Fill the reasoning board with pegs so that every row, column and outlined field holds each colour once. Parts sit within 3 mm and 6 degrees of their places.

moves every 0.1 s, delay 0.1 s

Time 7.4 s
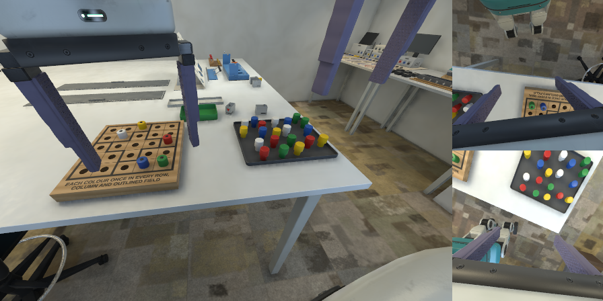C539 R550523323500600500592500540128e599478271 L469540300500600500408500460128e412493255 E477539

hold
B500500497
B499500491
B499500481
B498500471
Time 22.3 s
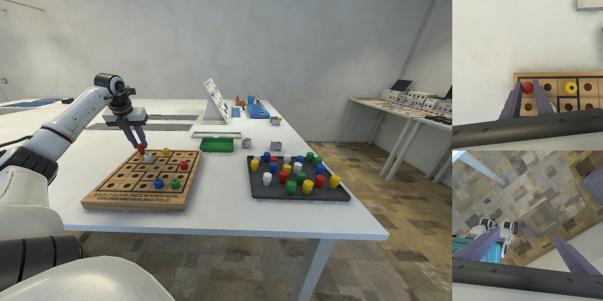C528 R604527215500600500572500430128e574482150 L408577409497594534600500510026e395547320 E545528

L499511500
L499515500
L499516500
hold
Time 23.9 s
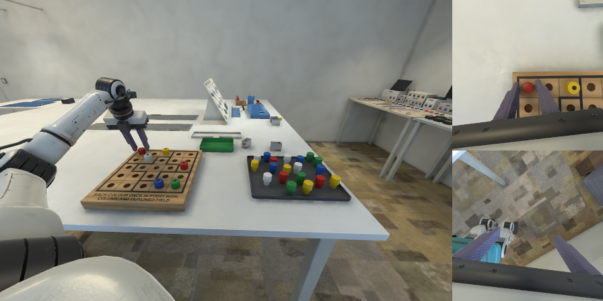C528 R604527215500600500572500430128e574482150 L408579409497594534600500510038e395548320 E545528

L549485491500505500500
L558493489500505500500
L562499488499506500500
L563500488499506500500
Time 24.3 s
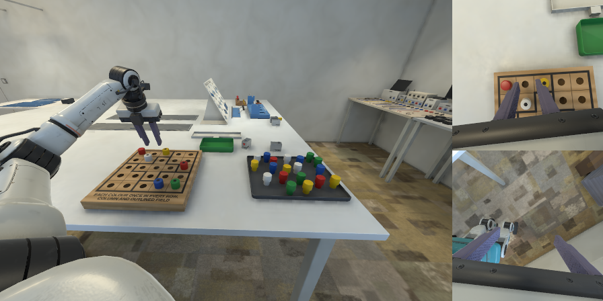C528 R604527215500600500572500430128e574482150 L430572405499594535600500503038e398542324 E545528

L563500488500506500500
L563500488500506499500e517479512
L564500488500507499500e520476513
L563499488500507499500e524473513
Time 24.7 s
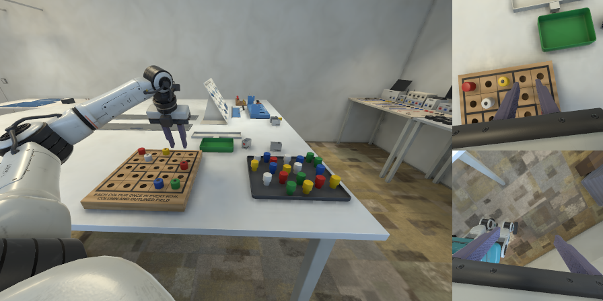C528 R604527215500600500572500430128e574482150 L454573400501594534600501495038e403535328 E545528

L563501488500506499500
L563499488500506499500
L563500488499506499500
L563500488500506499500
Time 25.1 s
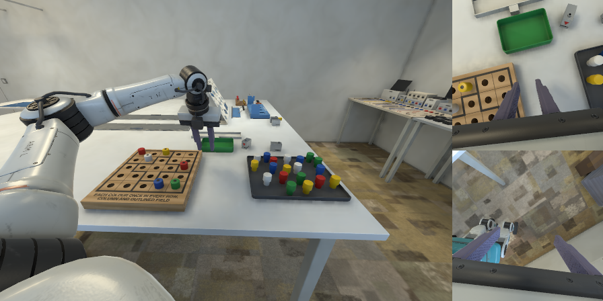C528 R604527215500600500572500430128e574482150 L482572395504594534599501486038e416524334 E545528

L563500488500507499500
L563499488500507499500e546481507
L563500489500506499500e549484505
L562500489500506499500
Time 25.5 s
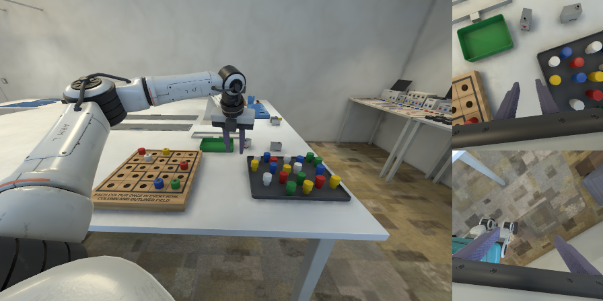C528 R604527215500600500572500430128e574482150 L510572390508594533597500476038e435516338 E545528

L559502489500506500500
L552504490501505500500
L540507492501504499500
L524510495
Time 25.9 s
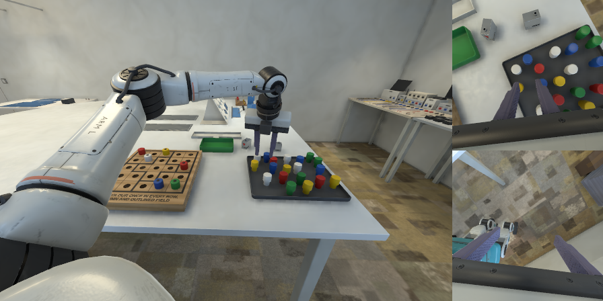C528 R604527215500600500572500430128e574482150 L535573385510594532595501468038e457513339 E545528

L511509498500501499500
L504505500
hold
hold
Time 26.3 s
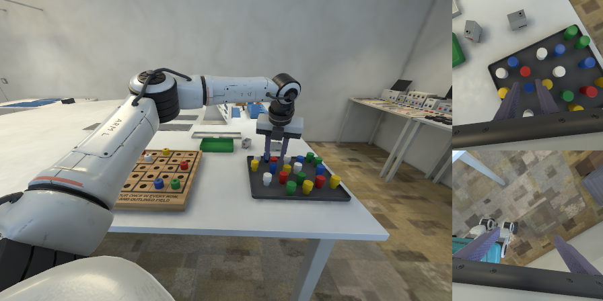C528 R604527215500600500572500430128e574482150 L542577384511594532594500467038e463514339 E545528

hold
L500509500
L500518500
L499519500
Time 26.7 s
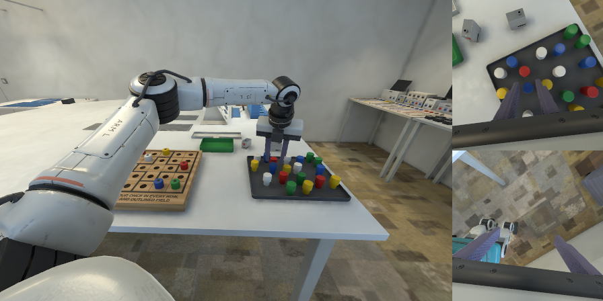C528 R604527215500600500572500430128e574482150 L542580383512594532594500466038e463515339 E545528

L499513500
L500507500
L500502500
hold
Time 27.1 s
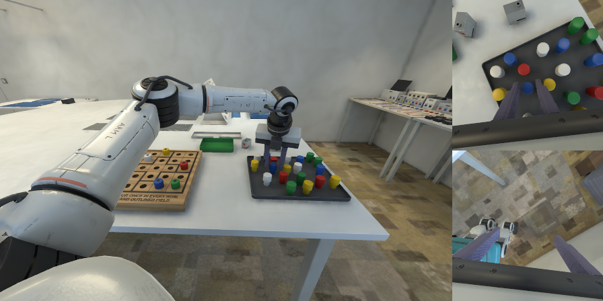C528 R604527215500600500572500430128e574482150 L542584384512594532594500466038e462517340 E545528

hold
L500500500500500500479
hold
hold
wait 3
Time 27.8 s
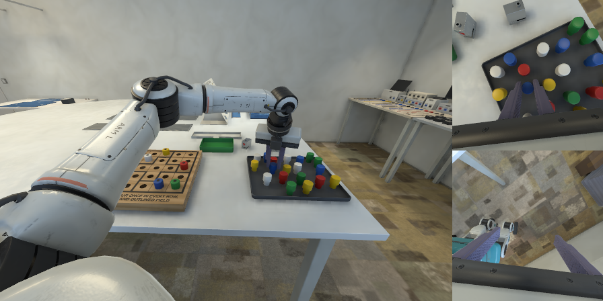C528 R604527215500600500572500430128e574482150 L542584383512594532594500466026e462517340 E545528

L500494500
L500484500
L494471502
L482460504500499500500e486483495
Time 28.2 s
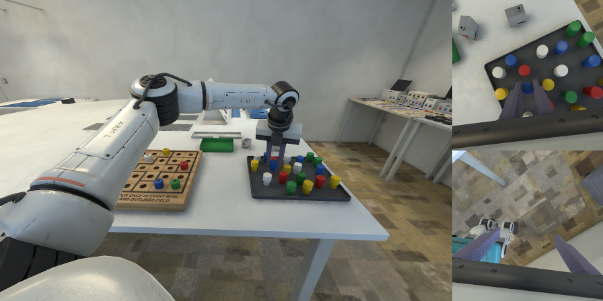C528 R604527215500600500572500430128e574482150 L542580383512594532594500466026e462516340 E545528

L465462507500497500500
L448477510500496500500
L437491513499495501500
L434498515499494501500
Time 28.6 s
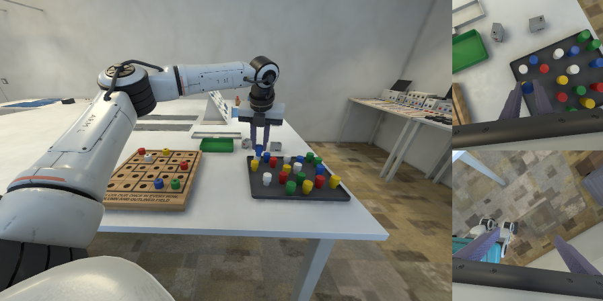C528 R604527215500600500572500430128e574482150 L524567387511594533596499470026e450511339 E545528

L435500514500494501500
L435500513500494501500
L434500513500494500500e455516490
L434501514500494500500
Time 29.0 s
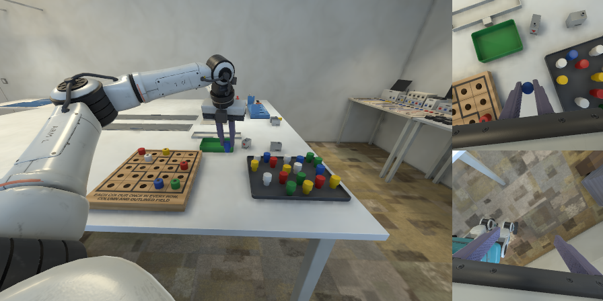C528 R604527215500600500572500430128e574482150 L496566393508594534598499479026e428517337 E545528

L435500514500495501500
L436500514500495501500
L435500514500494501500
L434500514500494501500
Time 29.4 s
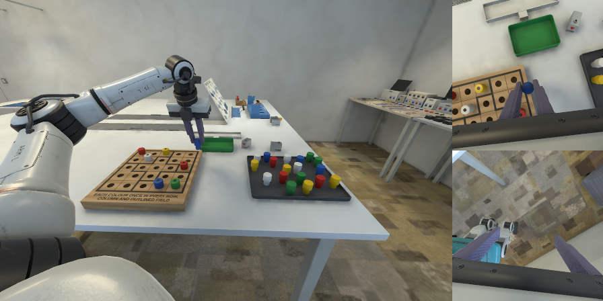C528 R604527215500600500572500430128e574482150 L467566399505594534599499487026e411527331 E545528

L435500514500494501500
L435500514500494501500
L438501513500494501500
L444503512500495501500
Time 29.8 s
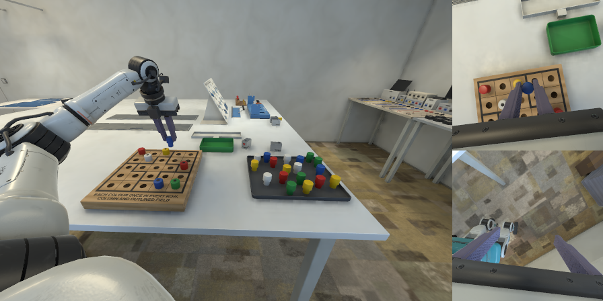C528 R604527215500600500572500430128e574482150 L439567405502594534600499495026e402537326 E545528

L456505510500496501500
L472508507501497501500
L486508504
hold
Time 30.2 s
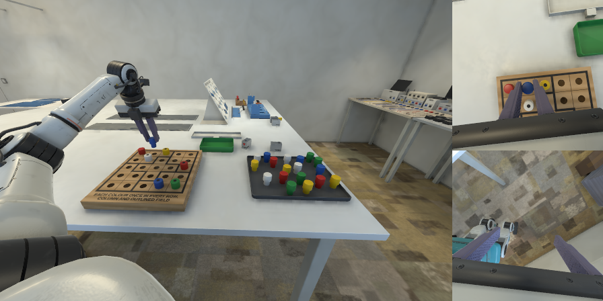C528 R604527215500600500572500430128e574482150 L422570408500594534600500500026e398541324 E545528

hold
hold
L500500500
L500501500
L500507500
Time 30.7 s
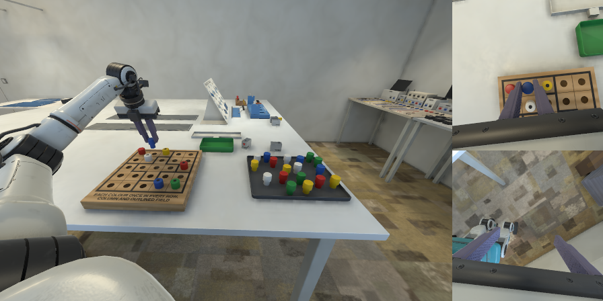C528 R604527215500600500572500430128e574482150 L421570408500594534600500500026e398542323 E545528

L500513499
L500514499
L500512500
L500509500
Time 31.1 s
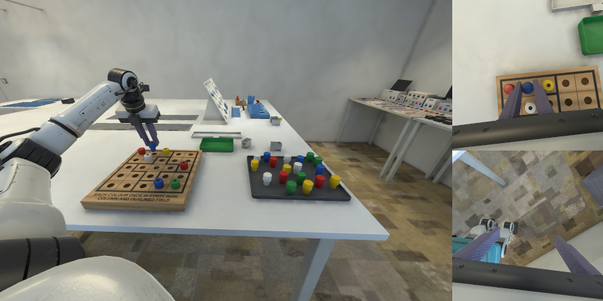C528 R604527215500600500572500430128e574482150 L421574408500594534600500500026e397544322 E545528

L500507500
L500507500
L500508500
L500509500
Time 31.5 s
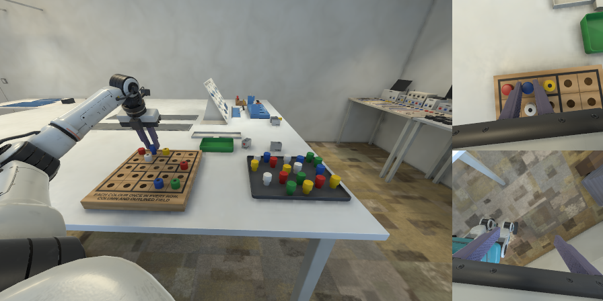C528 R604527215500600500572500430128e574482150 L421578408500594534600500500026e396545321 E545528

L500510500e500507498
L500507500
hold
hold
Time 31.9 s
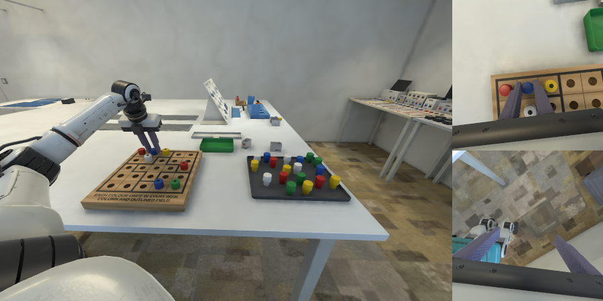C528 R604527215500600500572500430128e574482150 L421582408500594535600500500026e396548321 E545528

hold
L500500500500500500512
hold
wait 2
L500494500
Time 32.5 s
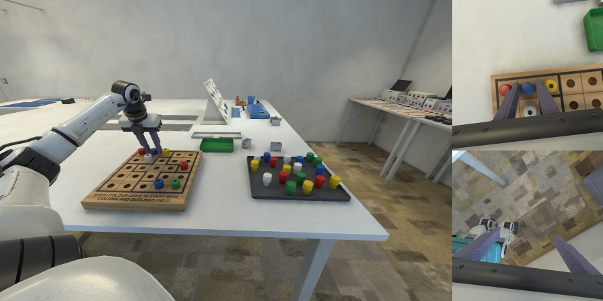C528 R604527215500600500572500430128e574482150 L421582408500594534600500500038e396548321 E545528

L500485500
L511479495500501500500
L531479487500504500500
L547485481500507500500
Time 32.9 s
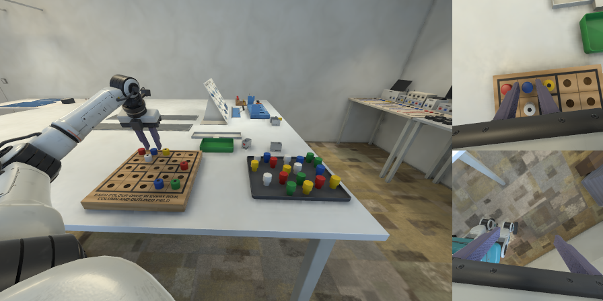C528 R604527215500600500572500430128e574482150 L423577407500594534600500500038e397546322 E545528

L555493477500508500500
L559498476499508500500
L561500475499509499500
L561500475500509499500
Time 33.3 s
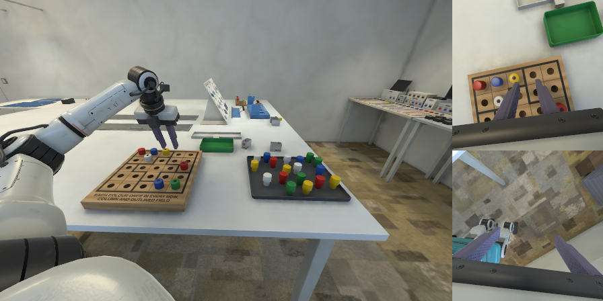C528 R604527215500600500572500430128e574482150 L446572398503594534599501489038e399541324 E545528

L561500475500509499500
L561500475499509499500e519476512
L561500475499509499500e522473512
L560499475500509499500e527471512
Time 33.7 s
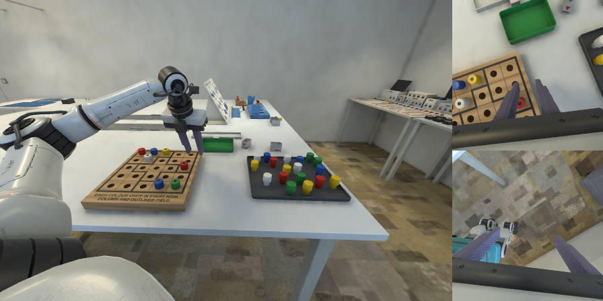C528 R604527215500600500572500430128e574482150 L476572386508594533597500474038e408530330 E545528

L560501475500510500500
L561500475500510499500
L561500475499509499500
L561499475499509499500e542475508
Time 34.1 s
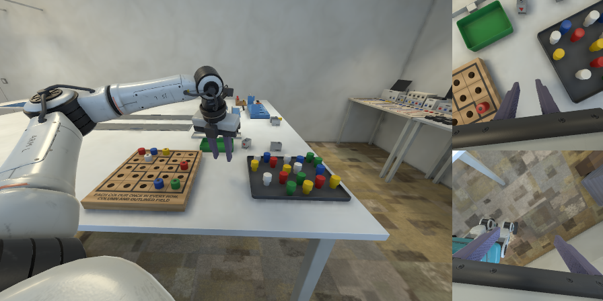C528 R604527215500600500572500430128e574482150 L502572375513594532592501461038e424518335 E545528

L561499476500509499500
L560499476500509499500
L560500475500509499500
L557502476500509499500
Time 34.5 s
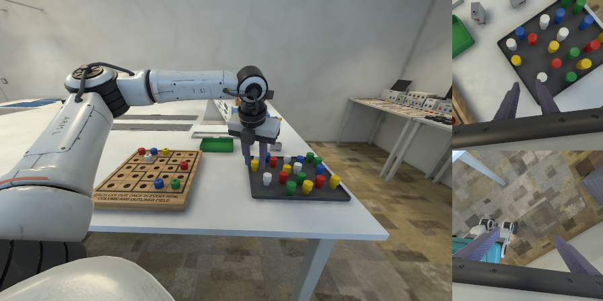C528 R604527215500600500572500430128e574482150 L525572366516594530587501451038e439511337 E545528

L551504479500508499500e543492497
L539507484500506499500
L523510490
L511509496500501499500
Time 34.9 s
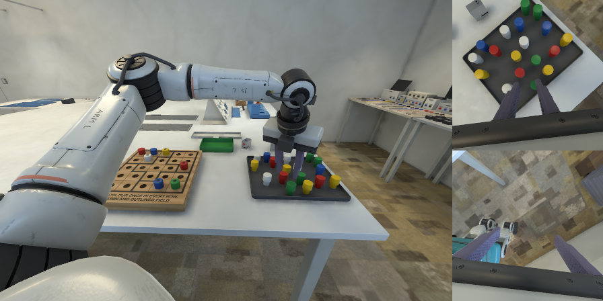C528 R604527215500600500572500430128e574482150 L546574356519594528581501441038e458508337 E545528

L504504499
L501501500
hold
hold
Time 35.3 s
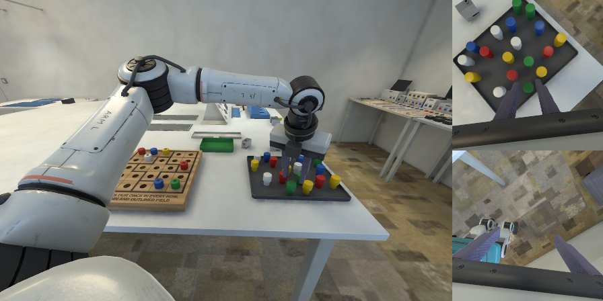C528 R604527215500600500572500430128e574482150 L550577355520594527580500441038e461509337 E545528

L499510500
L499519500
L499519501
L500513500
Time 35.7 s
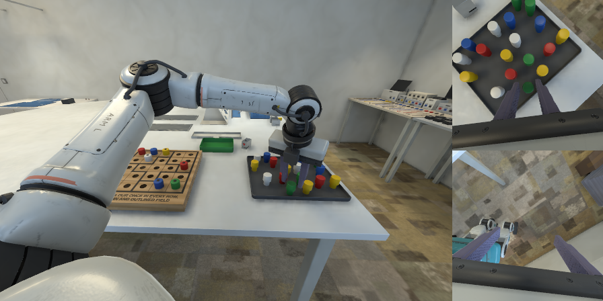C528 R604527215500600500572500430128e574482150 L549582355520594527580500440038e461511338 E545528

L500507500
hold
L500500500
hold
L500500500500500500479
hold
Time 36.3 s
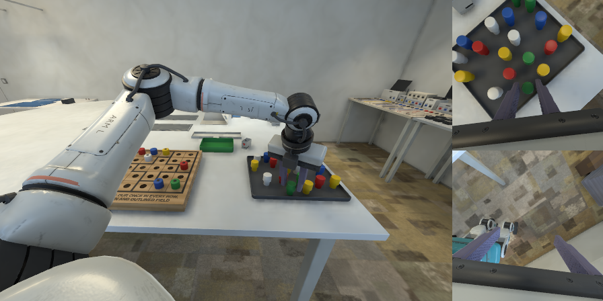C528 R604527215500600500572500430128e574482150 L549584355520594527580500440038e461512338 E545528

hold
hold
hold
hold
L500498500
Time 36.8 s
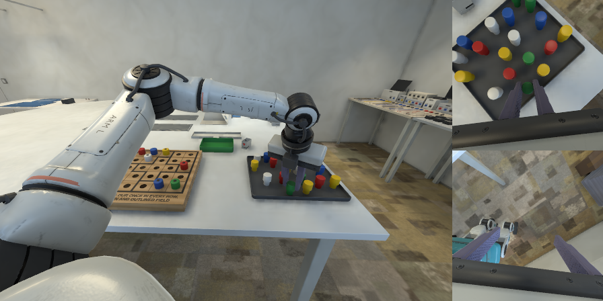C528 R604527215500600500572500430128e574482150 L549584355520594527580500440026e461512338 E545528

L500490500
L499479501
L492467504
L481461510500498500500
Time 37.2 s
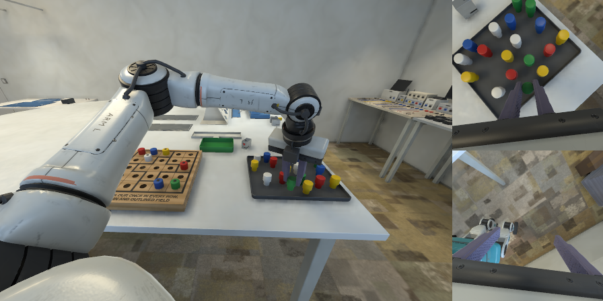C528 R604527215500600500572500430128e574482150 L549578355521594527580500440026e460510337 E545528

L465468518500495500500e469491497
L452481525500493500500
L446493529500492500500
L444499530500491501500
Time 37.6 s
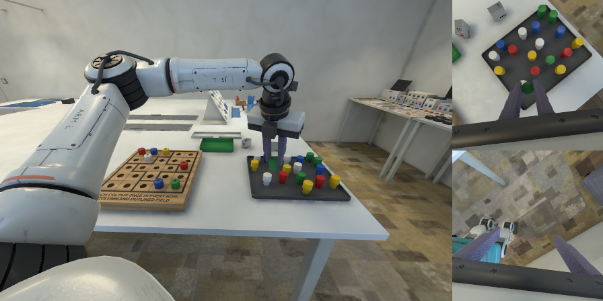C528 R604527215500600500572500430128e574482150 L532566364519594529585499447026e447507337 E545528

L444500529500491501500
L444500529500491501500e460514495
L443501529500491501500e463515494
L443500529500491501500e466517493
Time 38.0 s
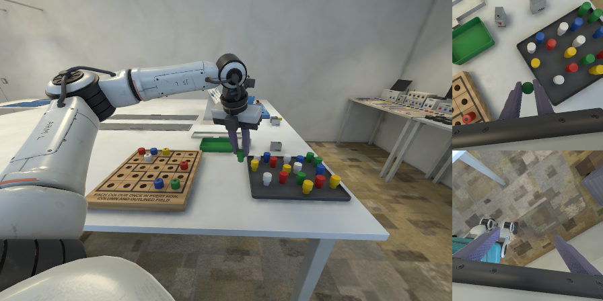C528 R604527215500600500572500430128e574482150 L508566377515594531591499458026e428514336 E545528

L444500529500491501500
L444500529500491501500
L444500529501491500500
L444500529501491500500
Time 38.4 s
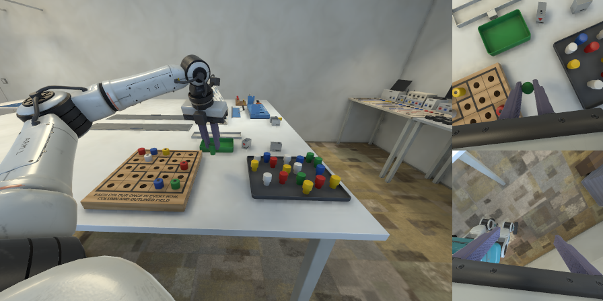C528 R604527215500600500572500430128e574482150 L483566389510594532596499471026e414523332 E545528

L444500529500491501500
L446500529500492501500
L451502526501493501500
L458505522501493501500
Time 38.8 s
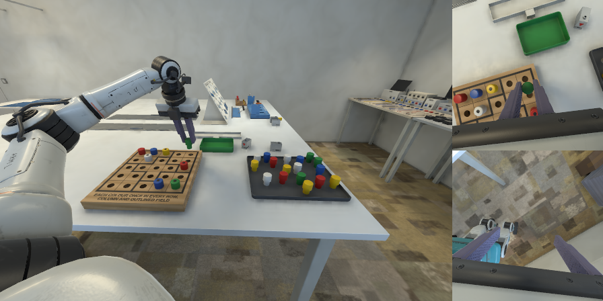C528 R604527215500600500572500430128e574482150 L459567402507594533598499483026e407531329 E545528

L471508515
L483509509500498501500
L493506504
L498502501500499500500
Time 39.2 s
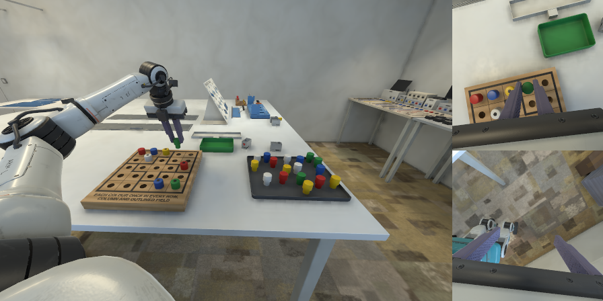C528 R604527215500600500572500430128e574482150 L448570407504594534599500488026e404534328 E545528

hold
hold
L501506500
L501513499
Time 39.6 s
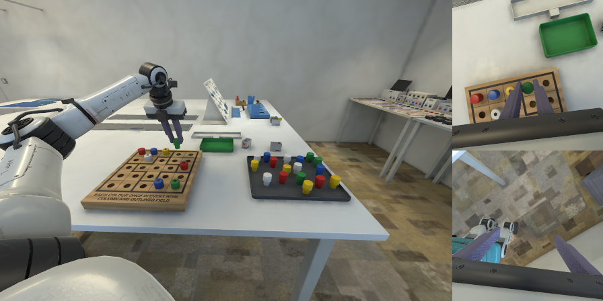C528 R604527215500600500572500430128e574482150 L448570407504594534599500489026e404534328 E545528

L500515499
L500512500
L500509500
L500507500
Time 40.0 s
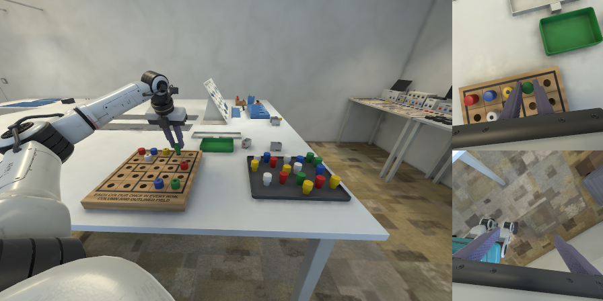C528 R604527215500600500572500430128e574482150 L448576407504594534599500489026e403536327 E545528

L500507500
L501508500
L501509500
L500510500
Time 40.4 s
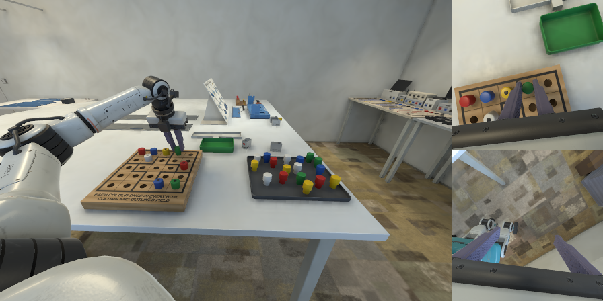C528 R604527215500600500572500430128e574482150 L448580407504594534599500489026e402537327 E545528

hold
L500502500
hold
hold
L500500500500500500512
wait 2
